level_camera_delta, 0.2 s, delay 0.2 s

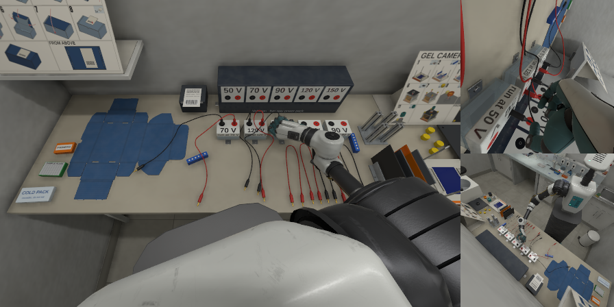R 198 614 497, -10 33 94, -99 7 -13, 14, tips 17 27 106, 17 67 108, 6 43 74, -10 41 65, -21 39 59. Base. Head -20 60. Camera 714, 0 87 49, 100 0 0

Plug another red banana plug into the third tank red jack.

R483492413451469499528t497482511i498519511m500500500r500499501l500500500 B500500500
